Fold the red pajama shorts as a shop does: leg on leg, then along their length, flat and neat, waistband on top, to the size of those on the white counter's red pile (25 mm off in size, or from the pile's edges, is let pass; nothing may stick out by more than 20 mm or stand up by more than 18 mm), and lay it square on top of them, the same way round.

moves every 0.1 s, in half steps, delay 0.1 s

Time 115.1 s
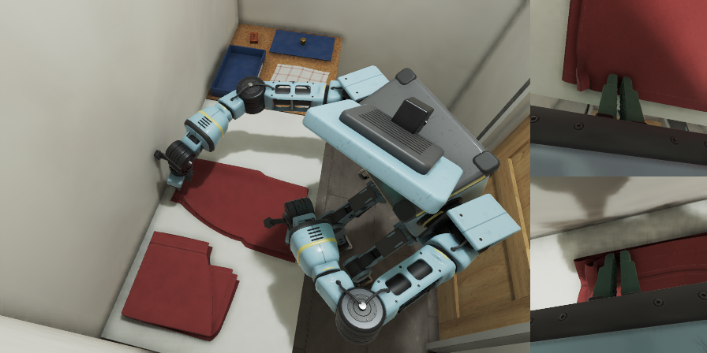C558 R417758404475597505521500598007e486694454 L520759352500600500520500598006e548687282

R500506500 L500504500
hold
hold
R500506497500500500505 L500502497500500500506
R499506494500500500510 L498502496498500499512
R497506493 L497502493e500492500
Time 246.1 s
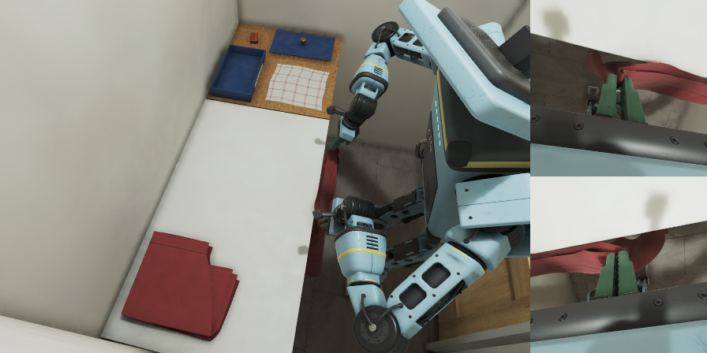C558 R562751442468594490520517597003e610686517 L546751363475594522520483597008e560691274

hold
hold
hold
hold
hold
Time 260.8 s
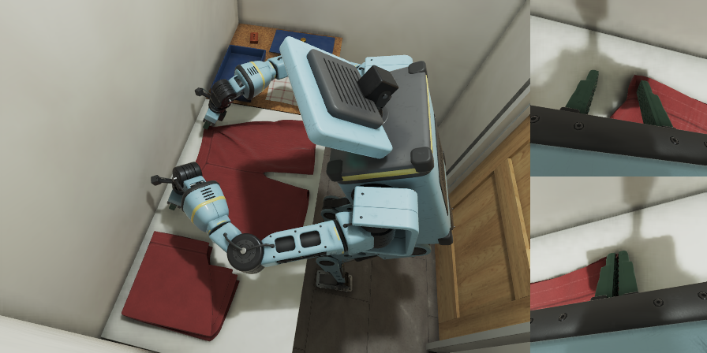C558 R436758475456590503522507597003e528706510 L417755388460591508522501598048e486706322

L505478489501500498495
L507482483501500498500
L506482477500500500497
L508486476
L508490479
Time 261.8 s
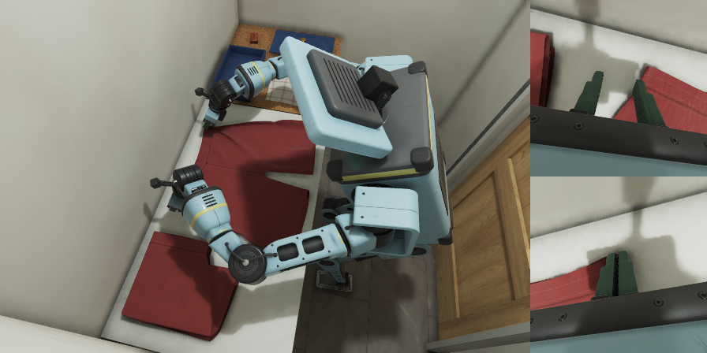C558 R436758475456590503522507597003e528706510 L421749381461592509522500597040e487704314

L542470513498506496500
L548468515499508494497
L554464517497508493500
L559462521496508492500e497478500
L564464524497510490500e496476502
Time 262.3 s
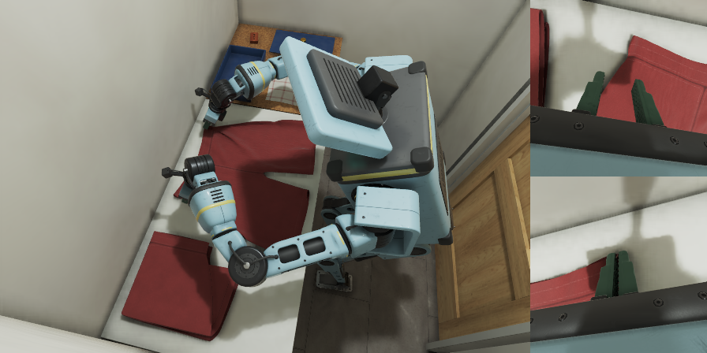C558 R436758475456590503522507597003e528705510 L434739386466594509529501596037e487700313

L568466525497512490500
L572470527497512490500
L574472531497512490497
L577482534497510490500
L577490536497512490500
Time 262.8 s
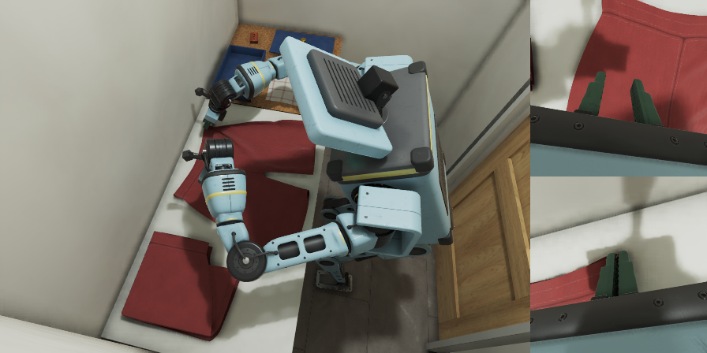C558 R436758475456590503522507597003e528706510 L455732394475596510539500592034e486697316

L577496536496514492500
L579500540496514492500e493494534
L580502543494514491500
L580502543493514493500
L579504545495514494500e493478547
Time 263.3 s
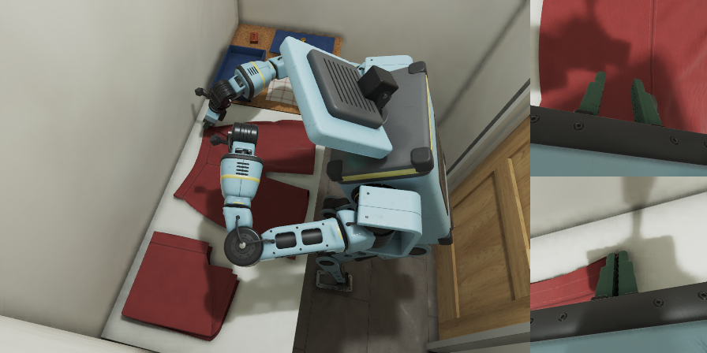C558 R436758475456590503522507597003e528706510 L477731405484598508551501586034e484696326

L578506546496514492497e495474548
L575506547496514492500e497490555
L573510546496514492500
L570512546496514495500
L568514547496512495500
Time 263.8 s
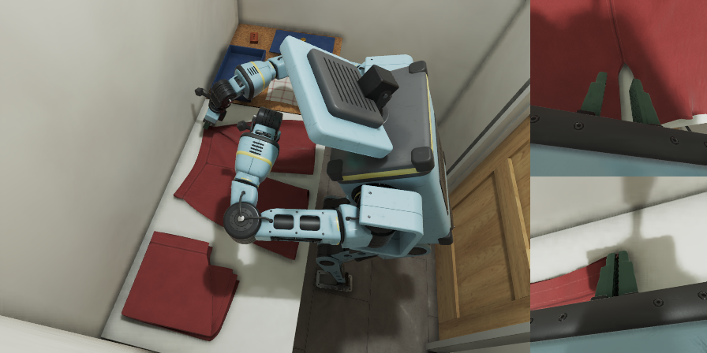C558 R436758475456590503522507597003e528705510 L498733418491599506562501578031e483694342

L562514545496512495500
L558516542497512493500
L553518539497510493500
L547516537498508496500
L541514532498508496500
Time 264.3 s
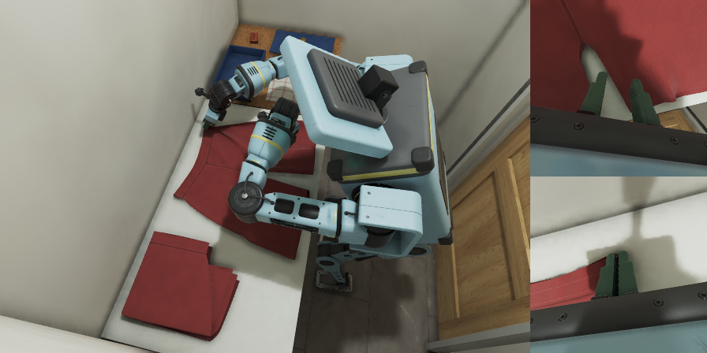C558 R436758475456590503522507597003e528705510 L513738430496600503570500572031e486696358

L533514526498506496500
L519510514
L506504505500502500500
hold
hold
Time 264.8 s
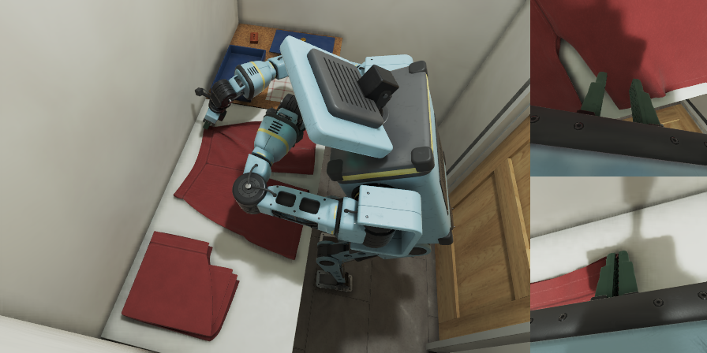C558 R436758475456590503522507597003e528705510 L518740434498600502572500569031e488698363

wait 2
B499499501
hold
R499502502 B499498502
R499502502500502500500 B499497503
R499502502 B498497503
B498496503
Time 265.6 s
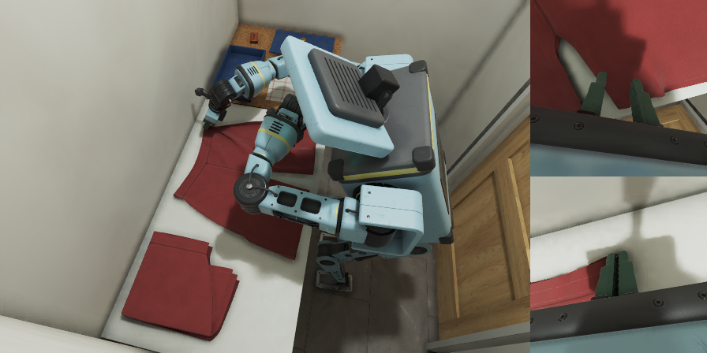C558 R436758475456590503522507597003e528705510 L518740434498600502572500570031e489698363

R499502502500502500500 B498496504
R498502503 B498495505
R498502503500502500500 B498495505
R498502503 B497494506
R496502502500504500500 B497493506
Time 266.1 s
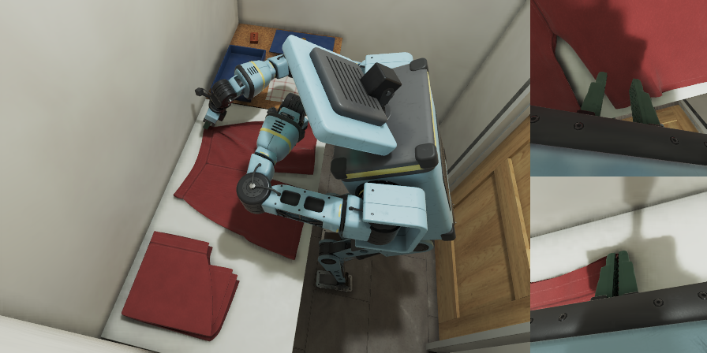C558 R436758476456590503521507597003e528705511 L520740435498600502571500571031e492698363

R498502503 B496493507
R496502505500502500500 B496493507
R498500503500504500500 B496492508
R498502503 B496491508
R496502505502504501500 B496491509
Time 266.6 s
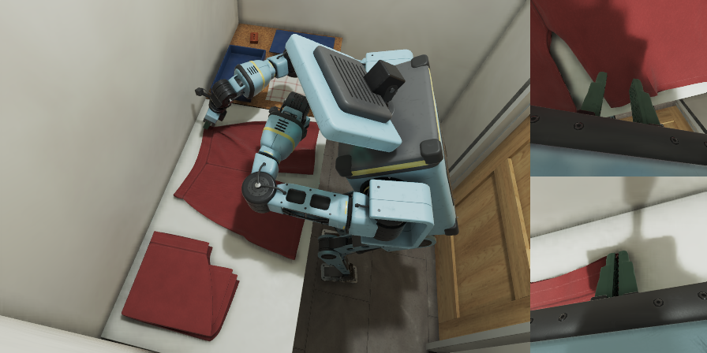C558 R436758475456590503522507597003e527705512 L521740436497600502568500573031e495698364

R496502505 B496491509
R496502505500504500500 B495490509
R496502505500504500500 B495490510
R495502506500504500500 B495489511
R495502506500504500500 B494489511
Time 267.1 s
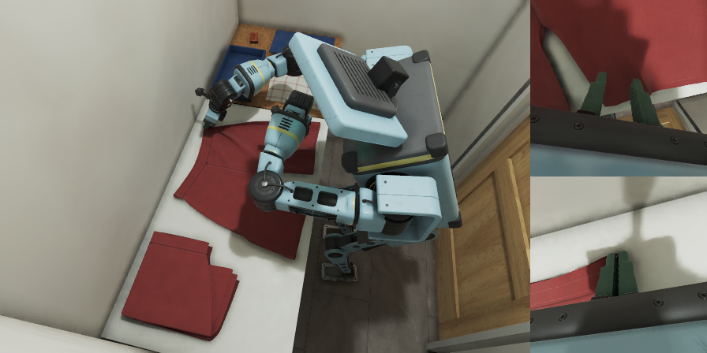C558 R436758475455589503521507597003e526705514 L524740438497600502566500575031e500698365

R496500505500506500500 B494488511
R496500505 B494488511
R495502506500504500500 B494488512
R495502506500506500500 B494487512
R496502505500506500500 B494487512
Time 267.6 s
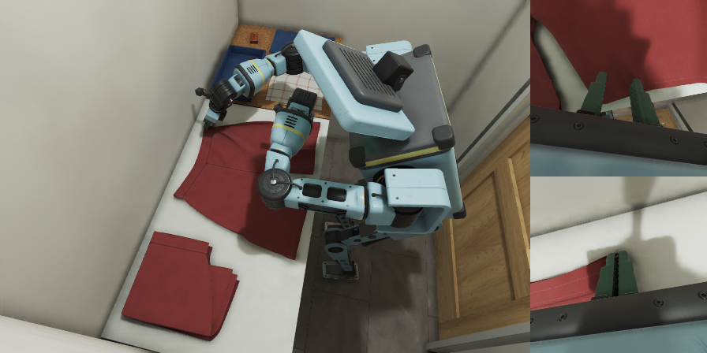C558 R436758475456590503521507597003e525705516 L526740441497600502562500578031e506698367

R495502506500504500500 B494487513
R495502506500504500500 B494486514
R495502506500506500500 B493486513
R495502506500506500500 B493486513
R495500506500506500500 B493486514
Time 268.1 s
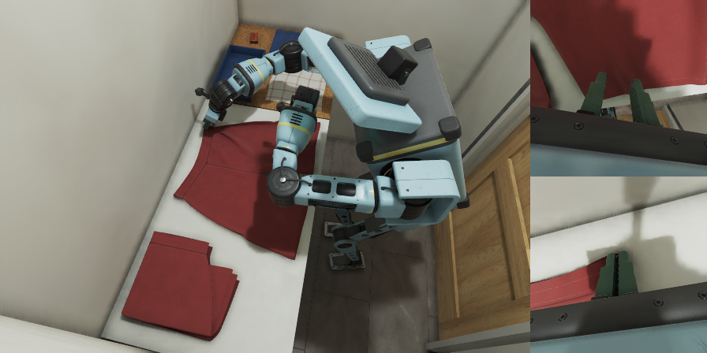C558 R436758476456590503522507597003e524705518 L529740444497600502558500581031e513698369

R494502505501506498500 B493485514
R494502505501506498500 B493485514
R497502508500506500500 B493485514
R495502506502506501500 B493485515
R494502508502506501500 B493485515
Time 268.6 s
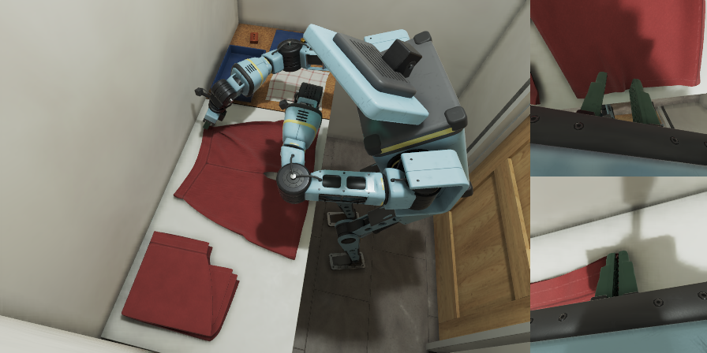C558 R436758476456590503522507597003e522705520 L532740447497600502554500584031e520698372

R494500508500506500500 B492485515
R495502506500506500500 B492484515
R495502506500506500500 B493484515
R495502506500506500500 B493484515
R494502505500506500500 B492484515
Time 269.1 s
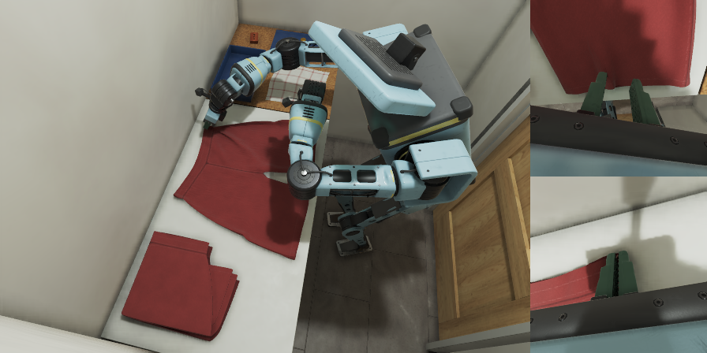C558 R436758476456590503522507597003e520705522 L534740451497600502549500587031e527698375

R495502506500506500500 B492485515
R495502506500506500500 B493485515
R495502506500506500500 B493484515
R494502508500506500500 B493484515
R494502508500506500500 B492485515
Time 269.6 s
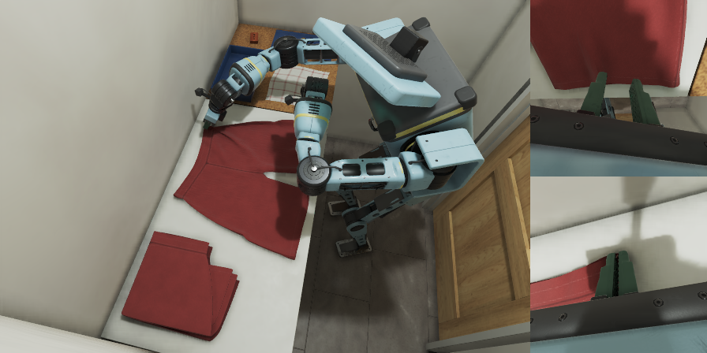C558 R436758475456590503521507597003e518704525 L537740455497600502544500590031e534698379

R495502506500506500500 B492485514
R495500506500506500500 B493485514
R494502508500506500500 B493485515
R494502508500506500500 B493485515
R495502506500506500500 B493485514
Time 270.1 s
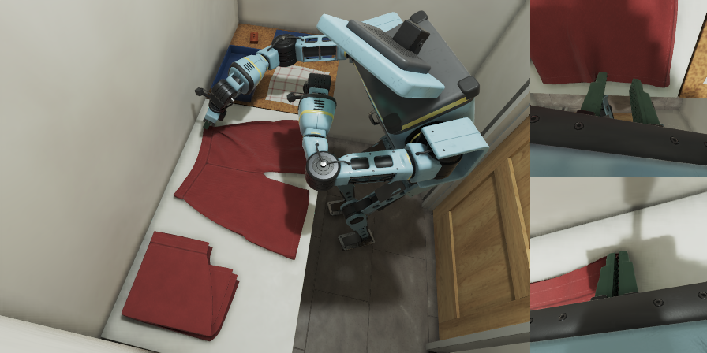C558 R436758475456590503521507597003e516704526 L539740459497600501538500592031e541698382

R495502506500506500500 B493485514
R495502506500506500500 B493486513
R495502506 B493486513
R496502505502504501500 B494487513
R495502506502506501500 B494487513
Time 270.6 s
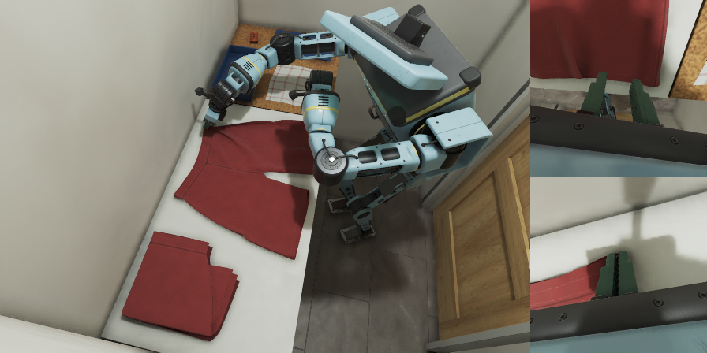C558 R436758476456590503521507598003e515704528 L541740463497600501534500594031e546698386

R495502506500506500500 B494487513
R496502505500504500500 B494487512
R496502505500504500500 B494487512
R496502505501506498500 B494488512
R496502505 B494488511
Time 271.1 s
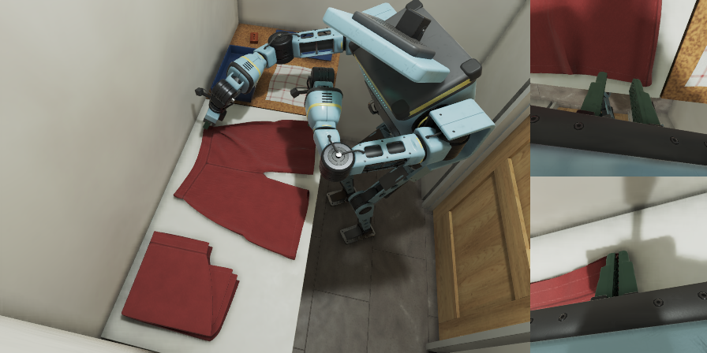C558 R436758476455589503521507597003e513704530 L543740466497600501529500596031e551698390

R496502505500504500500 B494489511
R496502505500504500500 B495489511
R496502505500504500500 B495489510
R498502503500504500500 B495490509
R496502505500504500500 B495491509
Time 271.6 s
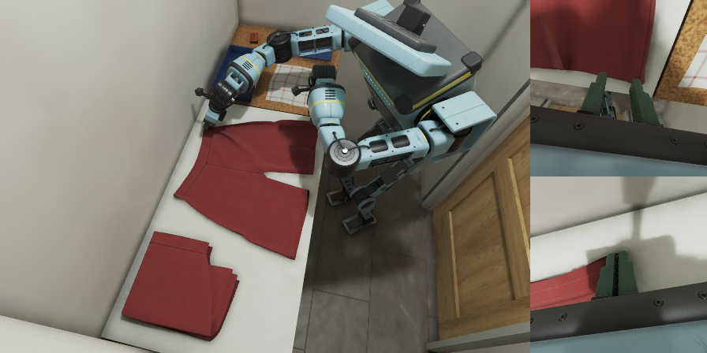C558 R436758476456590503521507598003e512704531 L544740470497600501525500597031e556698394

R496502505500504500500 B496491509
R498502503500504500500 B496491508
R496502505 B496492508
R496502505500502500500 B496493507
R496502502500504500500 B497493507
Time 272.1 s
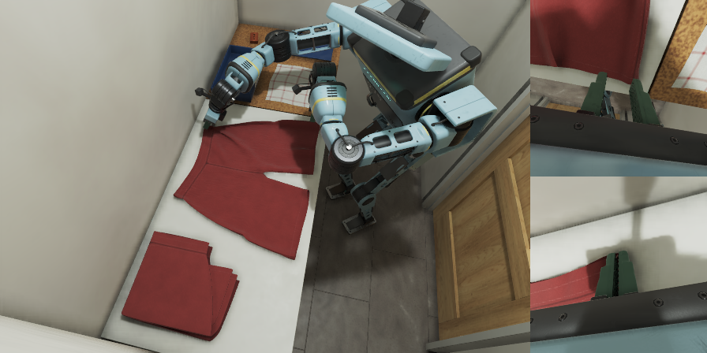C558 R436758476456590503521507598003e511704532 L545740472497600501522500598031e559698397

R497502500 B497493506
R498502503500502500500 B497494506
R498502503500502500500 B497495505
R499502502 B498495505
R499502502 B498495504
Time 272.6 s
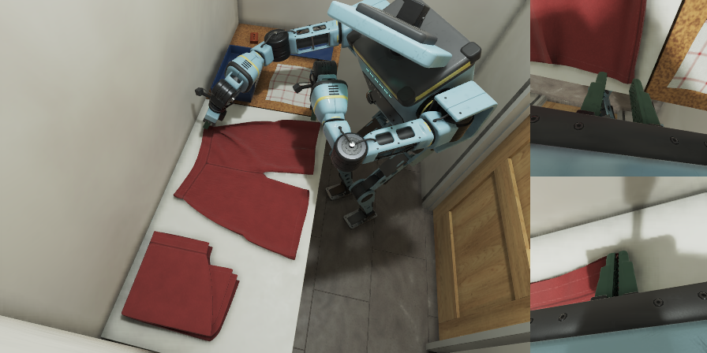C558 R436758476456590503521507597003e510704533 L545740474497600501520500598031e561698398

R498502503500502500500 B498496504
B498497503
B499497503
hold
R497502500 B499499501
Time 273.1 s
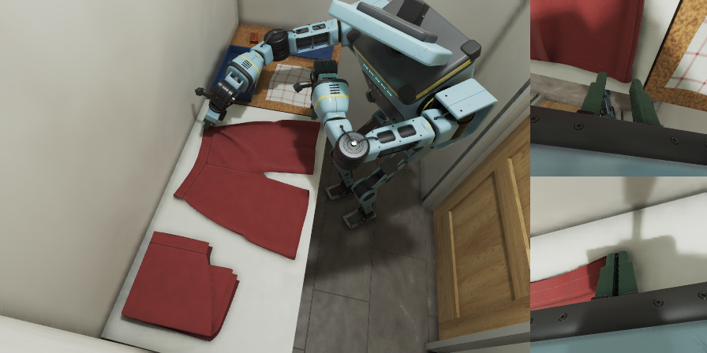C558 R436758475455589503521507598003e509704533 L545740475497600501518500598031e562698400

B499499501
R500502500500502500500
R499502502
L498500499
hold
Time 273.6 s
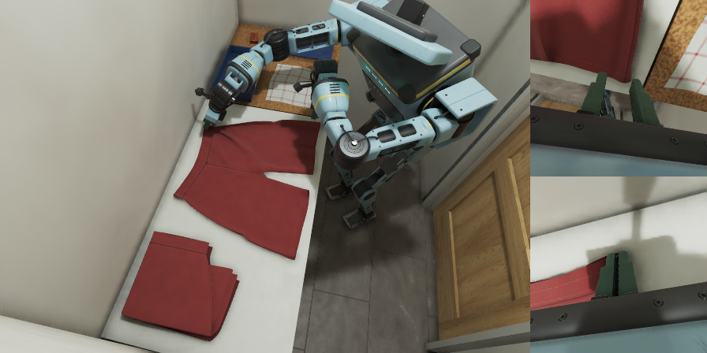C558 R436758476456590503521507597003e509704533 L545740475497600501518500598031e562698400

hold
R500500500 L502510504
L503520507
L505528511500500497500
L503532512
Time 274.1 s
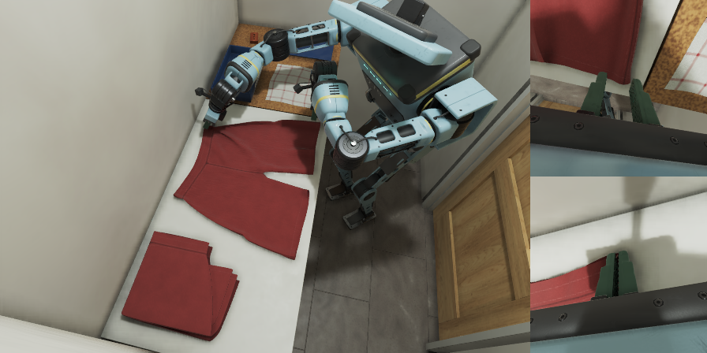C558 R436758476456590503521507597003e509704533 L546743476497600500518500598031e562700401

L503534512
L505534511500500497500
L506534509
L504532508501498498500
L502528504
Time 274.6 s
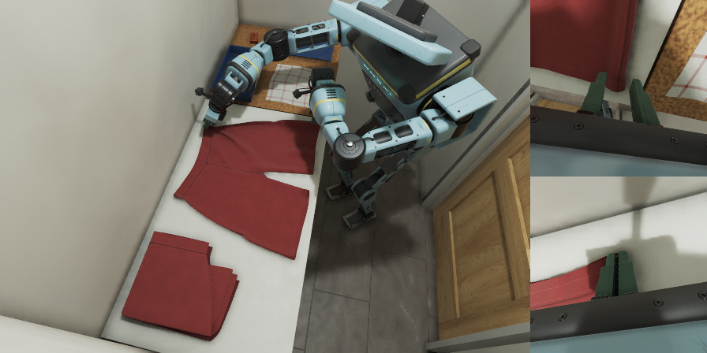C558 R436757476456590503521507597003e509704533 L547753479499600500518500598031e563705403

L502526501
L500522500498500499500
L500520500
L500518500
L500516500
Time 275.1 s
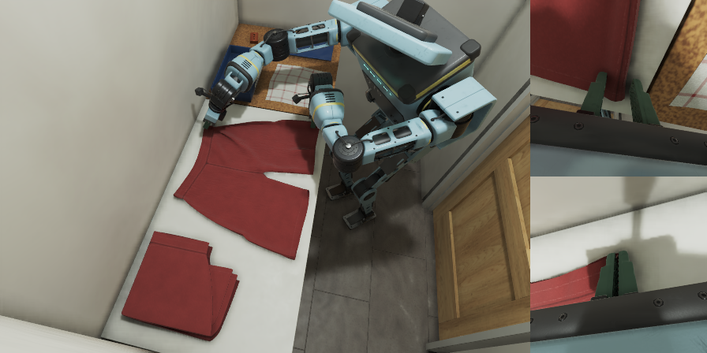C558 R436757476456590503521507597003e509704533 L547759479500600500517500598031e563708404

L500512500
L500508500
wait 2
L498502499500500500497
L500502497500500500493
L498502496
L498502496500500500490
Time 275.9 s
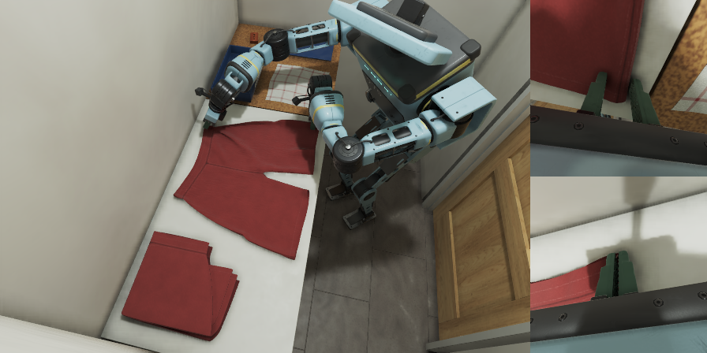C558 R436757476456590503521508597003e509704533 L547761479500600500517500598031e563709404

hold
L501502496500500500490
hold
L500502497500500500496
L500502497
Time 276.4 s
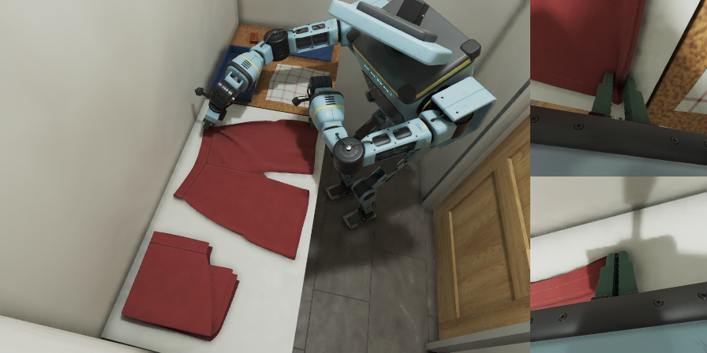C558 R436757476456590503521508597003e509704533 L547760478500600500517500598012e564709403

L499502494501500498496
hold
L501502496500500500497
hold
L500502497500500500504
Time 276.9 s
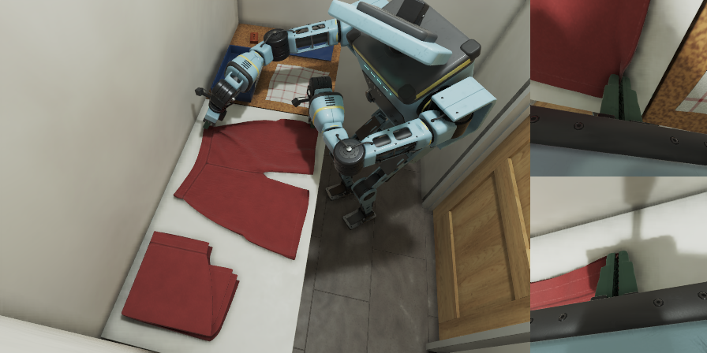C558 R436757476456590503521507597003e509704533 L547761477500600500517500599003e564709402

L500502497500500500495
L500502497
hold
hold
hold
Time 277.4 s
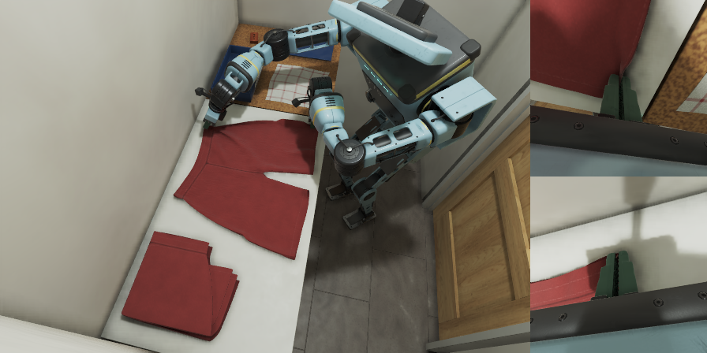C558 R436757476456590503521507597003e509704533 L547761477500600500517500599002e564709402

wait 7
R500498503 L500496500
R501496506499500502500 L502492501
R501492508 L502486504
R503490510497498500500 L503480507
R506488509496498502500 L503478507
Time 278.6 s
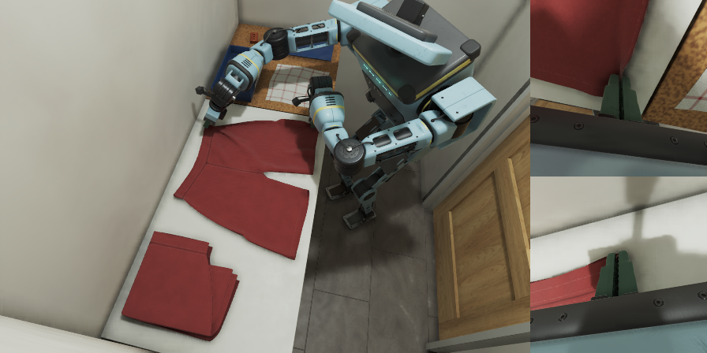C558 R436756477455589502521508597003e509703537 L547758478500600500517500599002e563708402

R505486511496500502500 L503476507e494480505
R503484510496500502500 L504472505
R503482510496500502500 L502470504
R504482508494500501500 L502468504
R504480508494500501500 L503466502
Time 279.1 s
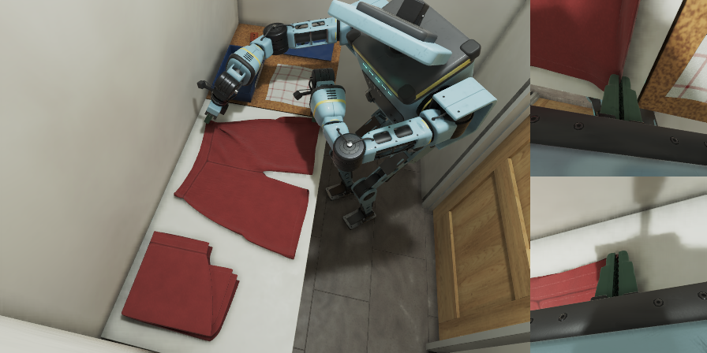C558 R438752479453588498520513597003e509702543 L548751479500600500517500599002e562703404

R504480508493498503500 L503462502501500498500
R504478508493500503500 L502460501
R505478506494500501500 L502460501503500500500e496462499
R504478505494500501500 L502460501e496450495
R504478505494500501500 L504460501e497458498
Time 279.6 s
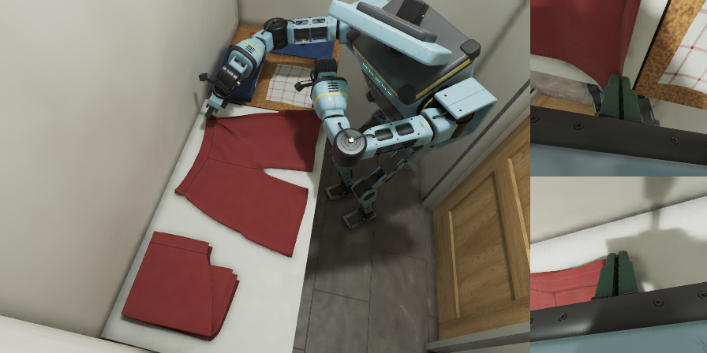C558 R439746481452587493519519596003e509700549 L548740480500600502517498599002e561695403

R503478507494500501500 L504460501
R502478504494498501500 L502462501501502498500
R502478504493500503500 L502462501
R502482504494500501500 L502464501e500466500
R502482501496500499500 L502468501502500501500e503452492
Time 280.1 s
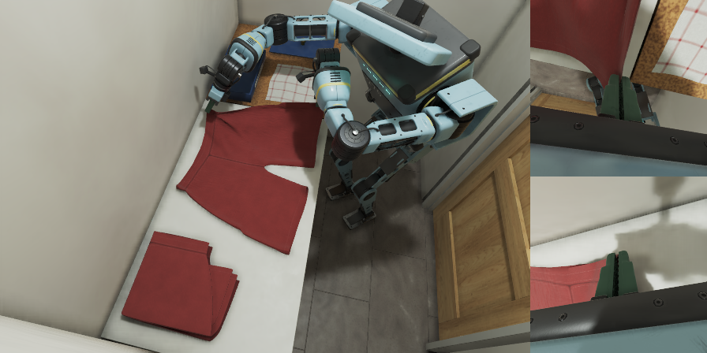C558 R440740483451586488519525595003e509699554 L549729480501600503518497598002e561687404

R502484501494500501500 L501472498e504460495
R502488501 L501478498
R500494500 L502486501501500498500
hold
hold
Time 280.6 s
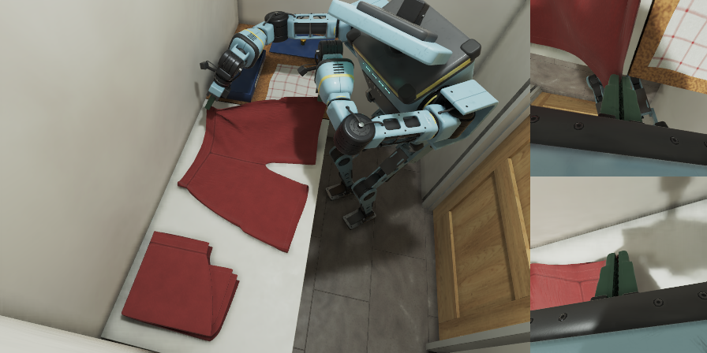C558 R440737483451586485519527594003e510698555 L550723480501600504518496598002e561682403

hold
L500500500
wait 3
R499496494497500500500 L497496488
R498494486 L493490475503500500500
R495494479497500500500 L490486466506500499500
R495492476496500502500 L489484460506500499500
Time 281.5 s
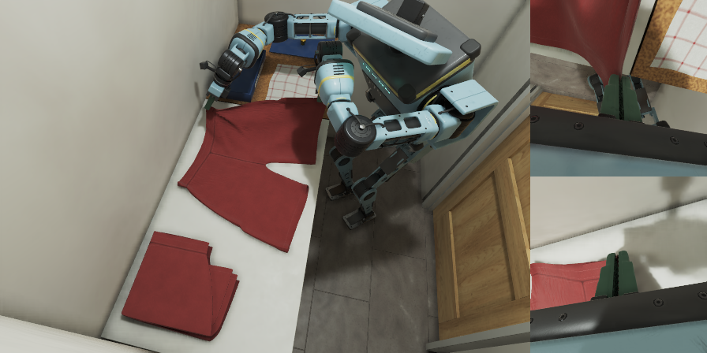C558 R440737481451585484519529594003e509698553 L548722476501600505518495598002e563682398

R493490475495500504500 L490484456506500499500
R492490474495500504500 L488484452507500497500
R493490473494500501500 L484482447507502497500
R493490468494500501500 L484482444507502497500
R492490470495500504500 L485482439508500499500
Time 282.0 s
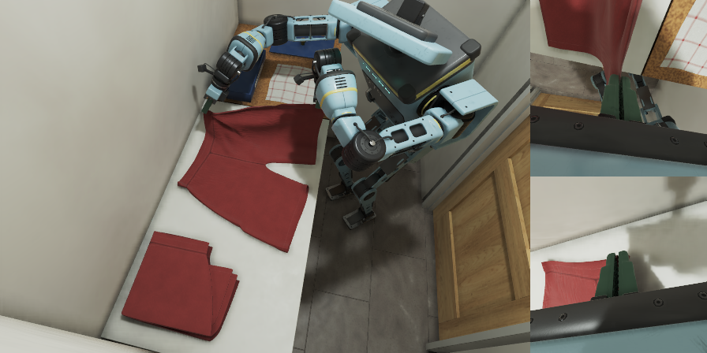C558 R438734474449584480518533592003e508697547 L545717463502599511519489598002e568683385

R492490470495500504500 L481484437508500499500
R491490469493500503500 L481484434508502499500
R492492467492500501500 L481486434508502499500
R492492470493502503500 L481488431511500498500
R492490470493502503500 L481488434512500497500
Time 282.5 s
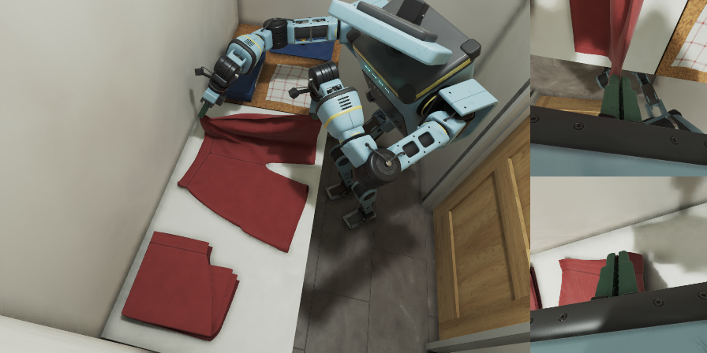C558 R436731465447581475518539590003e508697540 L540713445504598520519480596002e577687371

R491490471493500503500 L481488434512500497500
R491492471493500500500 L481490434511500498500
R492492474493502500500 L481490437511500498500e530504470
R492492474493502503500 L480490439511502498500e525502476
R492492477493500503500 L482492443511502498500e522496479
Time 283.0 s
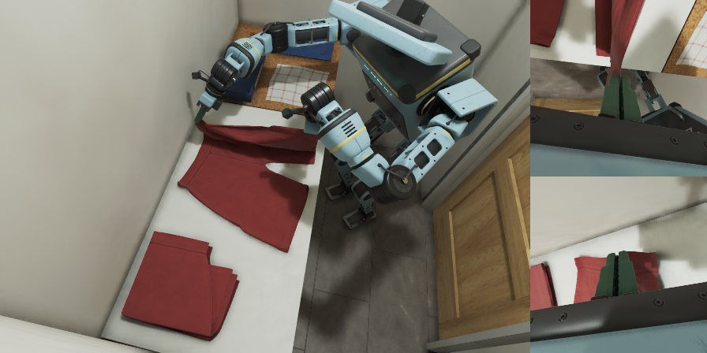C558 R433729457446579471518545588003e508697534 L535710427506595531519468593002e585689363

R494492478494500501500 L483494445510500497500e526484477
R494496481496500502500 L485496449510500497500e520486482
R496496482496500502500 L487494453508500499500
R495496486496502502500 L488496459506500499500
R495496489497502500500 L489498467506500499500
